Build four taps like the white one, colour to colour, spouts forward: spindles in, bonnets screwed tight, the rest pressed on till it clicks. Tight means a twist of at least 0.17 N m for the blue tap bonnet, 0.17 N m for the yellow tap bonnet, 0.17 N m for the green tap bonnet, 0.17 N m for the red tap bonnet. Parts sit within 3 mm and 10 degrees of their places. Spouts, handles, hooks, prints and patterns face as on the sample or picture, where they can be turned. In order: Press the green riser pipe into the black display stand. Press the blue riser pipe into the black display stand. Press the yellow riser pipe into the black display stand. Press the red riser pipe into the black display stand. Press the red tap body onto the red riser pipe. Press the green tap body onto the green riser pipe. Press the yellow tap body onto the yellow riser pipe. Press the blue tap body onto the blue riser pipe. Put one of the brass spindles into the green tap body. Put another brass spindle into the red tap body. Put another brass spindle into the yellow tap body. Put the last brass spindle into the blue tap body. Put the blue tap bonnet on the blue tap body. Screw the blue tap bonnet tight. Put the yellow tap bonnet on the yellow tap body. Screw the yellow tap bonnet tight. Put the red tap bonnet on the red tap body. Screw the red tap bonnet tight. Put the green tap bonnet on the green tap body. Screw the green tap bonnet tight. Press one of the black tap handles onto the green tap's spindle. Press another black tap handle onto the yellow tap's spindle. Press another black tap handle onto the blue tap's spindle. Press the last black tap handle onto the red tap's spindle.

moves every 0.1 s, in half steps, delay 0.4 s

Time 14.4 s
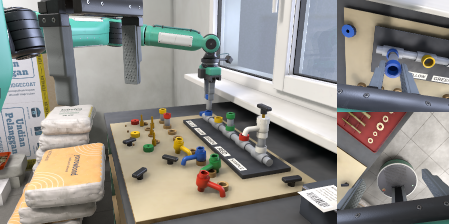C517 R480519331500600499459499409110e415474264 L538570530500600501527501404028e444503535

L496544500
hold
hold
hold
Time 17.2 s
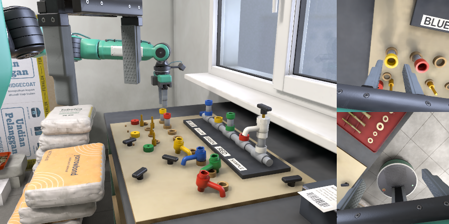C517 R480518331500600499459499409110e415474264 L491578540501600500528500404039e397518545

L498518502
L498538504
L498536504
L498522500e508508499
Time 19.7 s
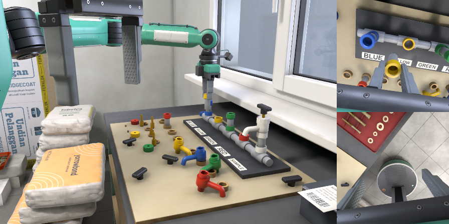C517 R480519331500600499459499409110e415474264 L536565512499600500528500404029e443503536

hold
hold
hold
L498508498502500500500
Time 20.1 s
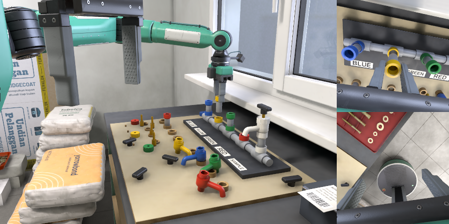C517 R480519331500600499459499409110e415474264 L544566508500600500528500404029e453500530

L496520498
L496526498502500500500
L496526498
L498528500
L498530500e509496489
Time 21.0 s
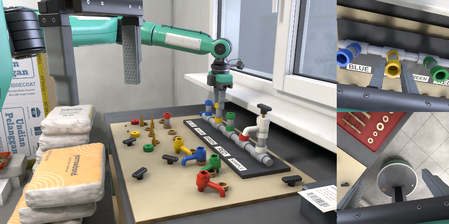C517 R480519331500600499459499409110e415474264 L544574507499600501528501404029e454500529

hold
hold
L498518502500500500500
L498500500500500500510
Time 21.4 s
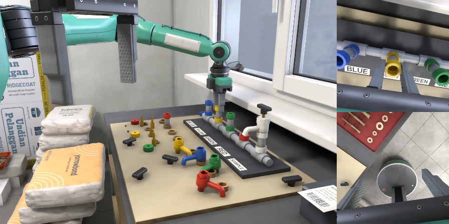C517 R479518331500600500459500409110e415474264 L544575507501600501528501404029e456500528

L498498500
L496494500
hold
L494486497
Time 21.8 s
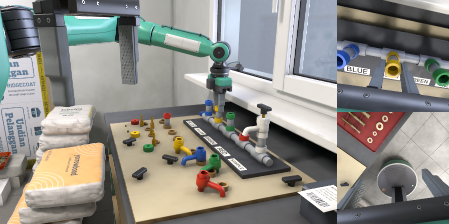C517 R479519331500600500459500409110e415474264 L544576507501600501528501404029e455500528

L496472498
L492458499500500500503
L465458509
L434470520
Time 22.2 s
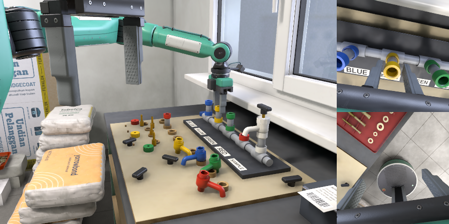C517 R480518331500600499459499409110e415474264 L544576507500600501528501404039e455500529

L409488529
L394506534e406536541
L390518536498500502500e402540537
L392522534e403538529
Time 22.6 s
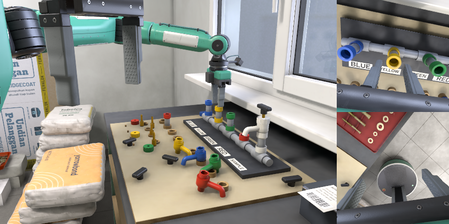C517 R480519331500600499459499409110e415474264 L541569508501600501528501404042e450500532

L396526532e406534521
L405526529500500502500e414530514
L425524525e433520508
L446522519e453512504
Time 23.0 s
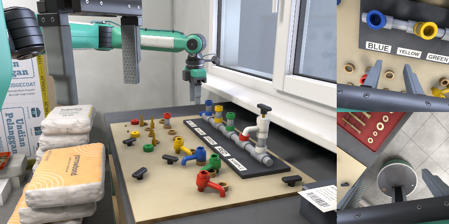C517 R480518331500600499459499409110e415474264 L519569515501600501528501404042e429508541

L469518509
L486512503
L494504499
hold
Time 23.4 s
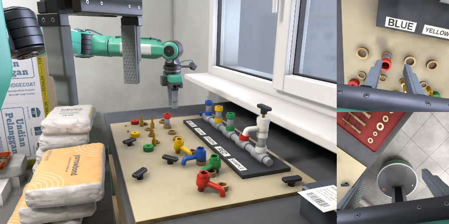C517 R480518331500600499459499409110e415474264 L499575522500600501528501404042e409515545

L496498500
hold
hold
hold
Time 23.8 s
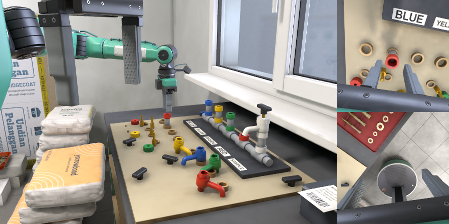C517 R480519331500600499459499409110e415474264 L495578524500600501528501404042e405516545

L498520500
L498540500
L498536500
L498522500
L498510500
L498502500500500498460
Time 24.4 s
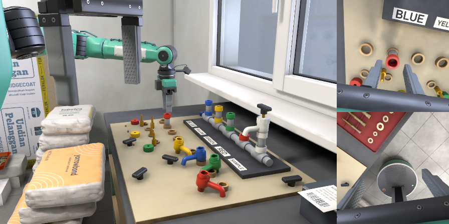C517 R480519331500600499459499409110e415474264 L495580524500600501528501404042e405515545

L498498500500500500460
L498496498500500500460
L498496498500500500490
L498492500500500500490
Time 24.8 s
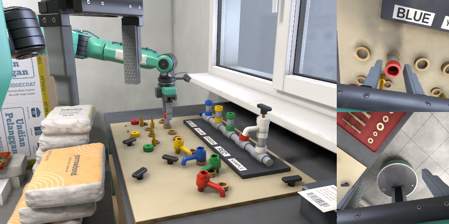C517 R480519331500600499459499409110e415474264 L495587524500600501528501404042e406515545

L498470498500500500490e496508500
L503444492
L527430468
L554430443
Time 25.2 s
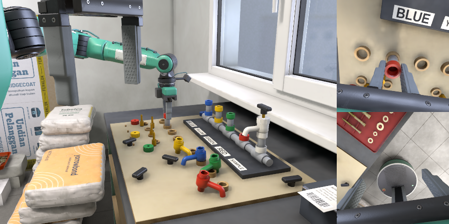C517 R480519331500600499459499409110e415474264 L495587524500600500528500404028e406515545

L574446425500500500500
L582464416e606468480
L585478412e616468469
L585482412
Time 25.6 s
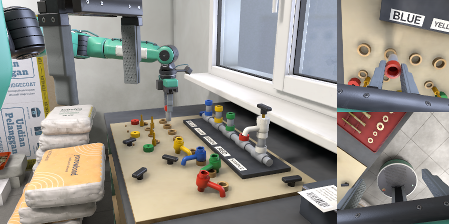C517 R480518331500600499459499409110e415474264 L498576521500600500528500404028e408515545

L585484412
L585486412
L585484412
L585484412
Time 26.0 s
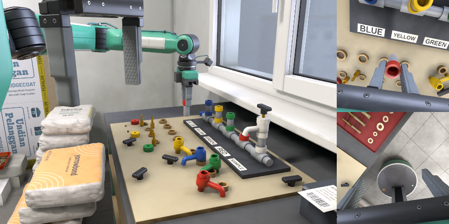C517 R480519331500600499459499409110e415474264 L516568503499600500528501404028e431508541

L583488414e598466419
L578490419e586470418
L563494434
L545502450
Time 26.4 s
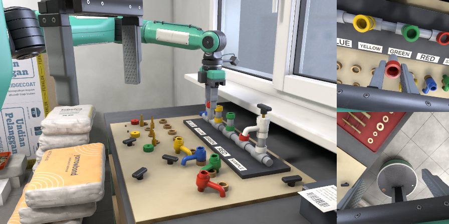C517 R480519331500600499459499409110e415474264 L535565483499600500528500404028e454499529

L527506470
L511506487
L502502496
hold
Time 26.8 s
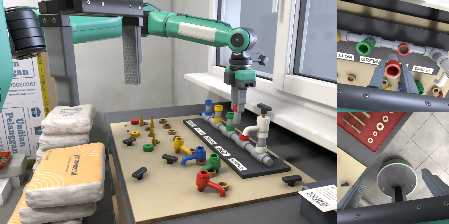C517 R480519331500600499459499409110e415474264 L553564466499600500528500404028e473493512

hold
L494510497
L492524497
L494528499
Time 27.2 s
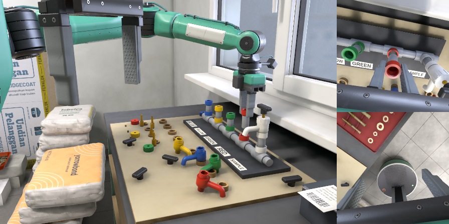C517 R480518331500600499459499409110e415474264 L557566462500600500528500404028e477493508

L496526500
L496528500
L496532500
L498534500e511504485
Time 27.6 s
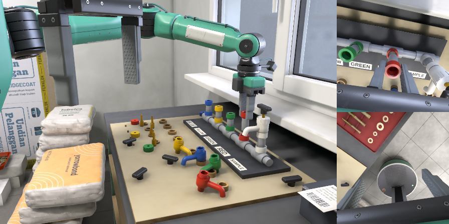C517 R480519331500600499459499409110e415474264 L556569461499600500528500404028e477494508

L496538500e511506485
L498542500e509514489
L498542502
hold
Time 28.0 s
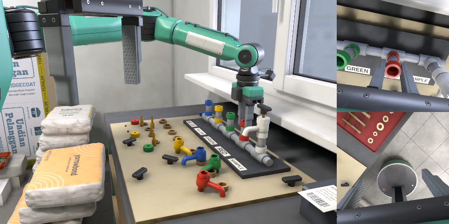C517 R480519331500600499459499409110e415474264 L556576461500600500528500404028e478497507

L496542502500500502500
hold
hold
L496548504
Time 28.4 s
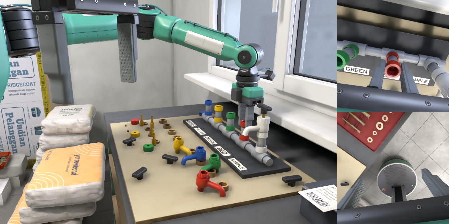C517 R479518331500600499459500409110e415474264 L556576461501600500528500404028e479496506

L496554504
L496552502
hold
hold
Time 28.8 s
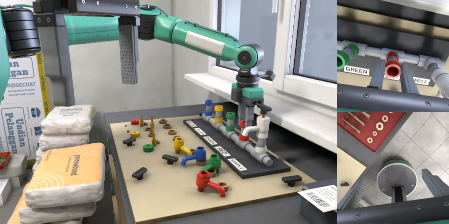C517 R479518331500600500459500409110e415474264 L556576461501600501528500404028e479496505

L496536500
L496530500
L496514500500500500500
L496500500500500500511
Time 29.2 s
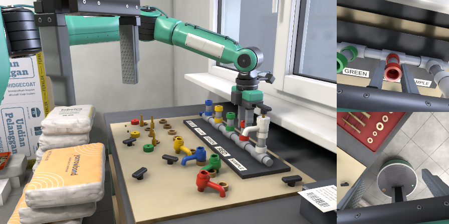C517 R479519331500600499459500409110e415474264 L556578461501600500527500404029e479497506

L496496498
L496494498
L494492499500500498500
L494488499
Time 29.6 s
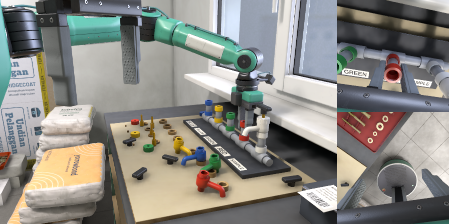C517 R480519331500600499459499409110e415474264 L556579461501600500527500404029e478497506

L498468500
L496446496500506500504
L484436478500542502500
L472440459502580504500e501476494
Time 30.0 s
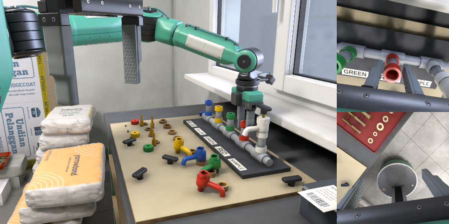C517 R480518331500600499459499409110e415474264 L556578461501600500527500404039e478497507

L463458444502600504500
L458474436502608504500
L456486435499610506500e514496481
L458492438499610508500e514494479
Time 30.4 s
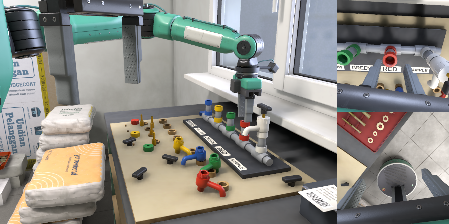C517 R480518331500600499459499409110e415474264 L554567458500600500505500400043e476494508

L458496440497610506500e516496477
L460498440497608506500e519498474
L459498442497608508500e516500475
L459498442495610508500e519500472
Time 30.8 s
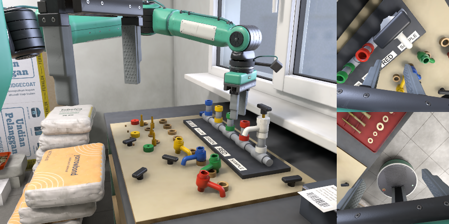C517 R480518331500600499459499409110e415474264 L546562445497600502430499428043e478491506

L461498442493610507500e519502472
L462498440493608507500e521500466
L460504440493608509500e522502464
L460508440493608509500e522510464
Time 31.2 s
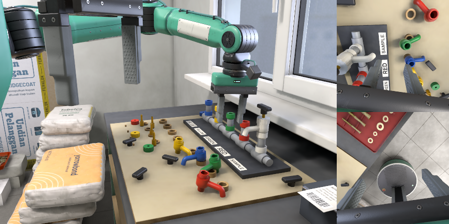C517 R480519331500600499459499409110e415474264 L537562432494600504400494504043e481491502

L459516442491610509500e522510462
L459526442489608509500e522512460
L463540448489604511500e522520458
L470550457489598509500e520526462
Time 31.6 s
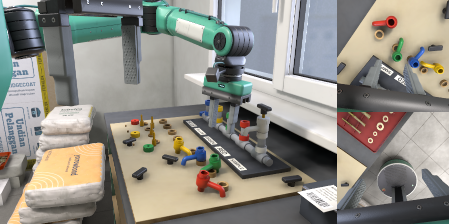C517 R480519331500600499459499409110e415474264 L529563419491599505437491577043e484491496

L481552472491580507500
L487548485493558505500
L494534495496530502500
L496518500498510500500
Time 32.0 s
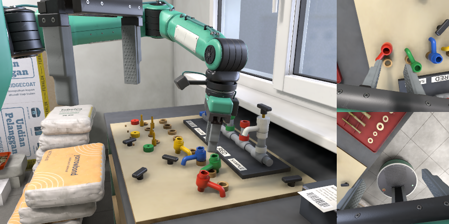C517 R480519331500600499459499409110e415474264 L521571407488599506513496599043e489493488

L496508500
hold
hold
hold
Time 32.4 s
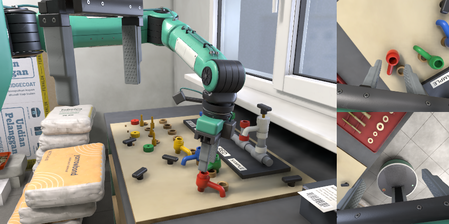C517 R480519331500600499459499409110e415474264 L519580404487599507548500588043e491499484

L494518501502500500500
L490540503502500502500
L489546505e505518488
L491538505
L494524501
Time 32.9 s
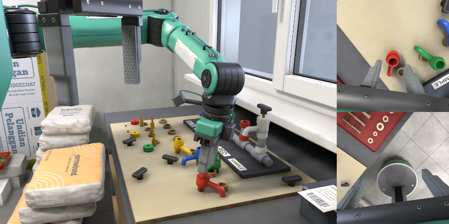C517 R480519331500600499459499409110e415474264 L519581404487599507548500588043e491500484

L496510500500500500460
L496502500500500500460
L496498500500500498469
hold
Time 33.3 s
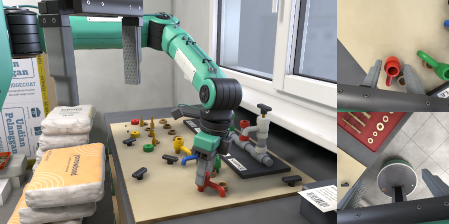C517 R480519331500600499459499409110e415474264 L517590405486599507548500588043e491503483

L500494500502498500500
L502474498502492500500
L506450497502478498500
L513432507507444493500e495468512
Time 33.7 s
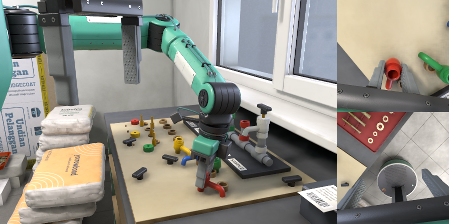C517 R480519331500600499459499409110e415474264 L517592405486599507548500588030e492504482

L522426520511412489500e492462515
L527434533511398489500e490472521
L532448541511394489500e485482531
L533460549509394491500e485484529
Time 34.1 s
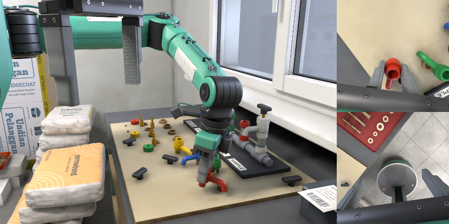C517 R480519331500600499459499409110e415474264 L518586405486599507541499591030e491502483

L531468551509394491500e485486527
L531472551509394491500e486488525
L531476551509394491500e486494525
L531480553509392491500e486498525
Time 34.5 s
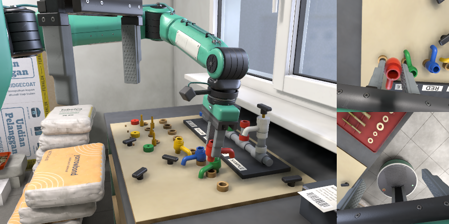C517 R480518331500600499459499409110e415474264 L524573412489599506468491594030e488495489

L531482555507392491500e486494523
L531484553505394492500e486494521
L531482553505394492500e488496517
L531482553505394492500e488500517
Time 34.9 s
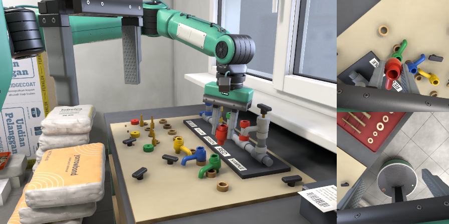C517 R480519331500600499459499409110e415474264 L532567423492600504409491541030e484492497

L533482557505394492500e489496515
L533482557503394494500e489498515
L532482559501394494500e491500513
L534484560501398494500e491498511
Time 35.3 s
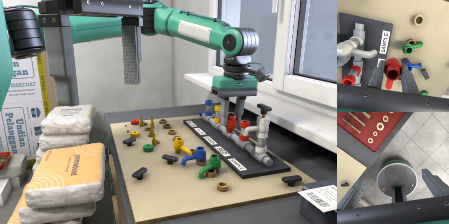C517 R480519331500600499459499409110e415474264 L539564435495600503408496461030e480491502

L534486560501404494500e493498507
L529492553500422496500
L522496542500446498500
L514500525500472498500
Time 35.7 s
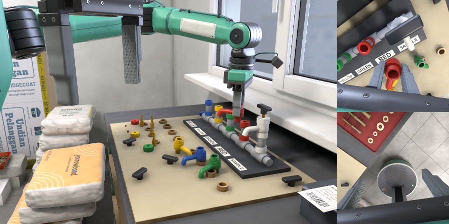C517 R480518331500600499459499409110e415474264 L547560448498600501466500406030e477491507

L505504513
L500502504
L498498500500500500500
hold
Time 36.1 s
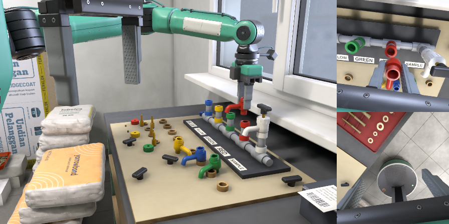C517 R480519331500600499459499409110e415474264 L555559460500600500524500403030e475491509

hold
L498510496
L499522494498498500500
L498526496
L498526498500500500500
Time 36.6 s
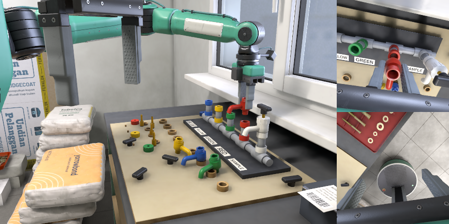C517 R480519331500600499459499409110e415474264 L556560462500600500528500404030e475491509

L498528500
L496530500
L496538500
L496548500e511510487
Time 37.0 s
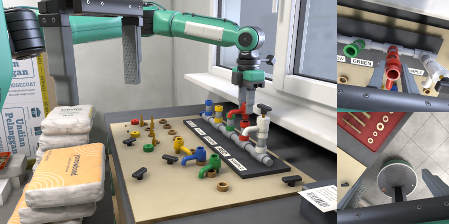C517 R480519331500600499459499409110e415474264 L556564461500600499529499404030e476493509

L498552500
hold
hold
hold
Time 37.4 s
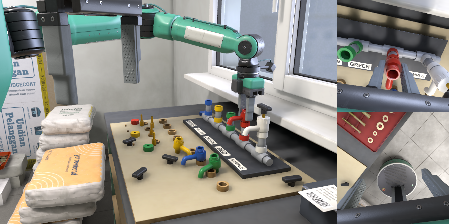C517 R480518331500600499459500409110e415474264 L556569461501600500529500404030e477495508

L498524502500500502500
L498502500500500500511
L498498500
hold
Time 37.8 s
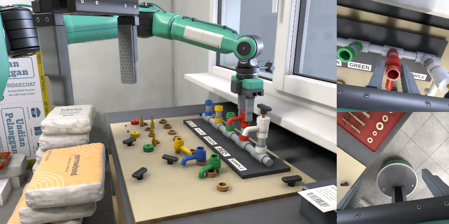C517 R479518331500600499459500409110e415474264 L556570461501600500529500404030e477494507

L498496498
hold
hold
L496492500
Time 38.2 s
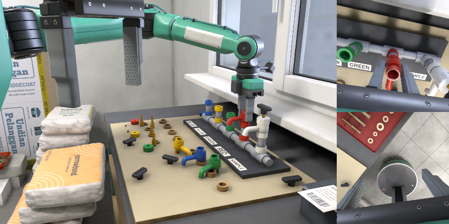C517 R480519331500600499459499409110e415474264 L556569461501600500529500404030e477494508

L494470499
L492448495
L484448482500496498500
L471460467500490498500
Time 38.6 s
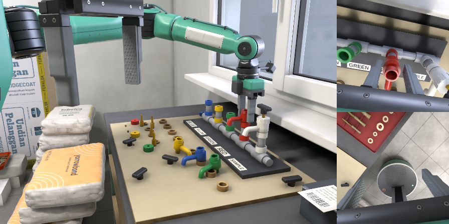C517 R480519331500600499459499409110e415474264 L556570461501600500529500404041e477494508

L449490443502486498500e500490498
L433520423502482496500e505496494
L428536415502478496500e509500489
L428544417502476496500e518502478
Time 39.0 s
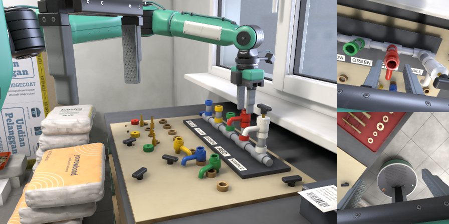C517 R480518331500600499459499409110e415474264 L555561460502600500530500405041e475492510

L431550421502478496500e521504474
L440552430500482496500
L455550447500486496500
L469544465500490498500
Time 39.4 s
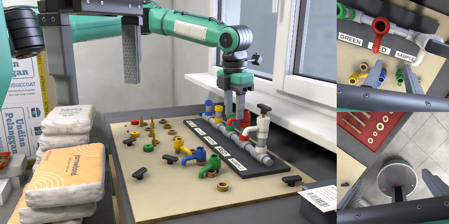C517 R480518331500600499459499409110e415474264 L542564445505600502543500410041e475491509

L484532482500494500500
L493518493
L496506500
hold
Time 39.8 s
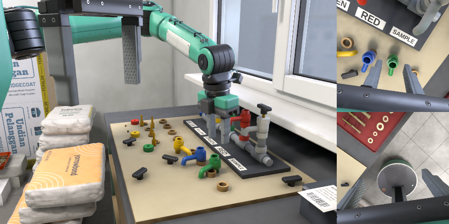C517 R480519331500600499459499409110e415474264 L529575430507600505555500417041e479493504

hold
hold
L498508500505500492500
L498522502507498487500
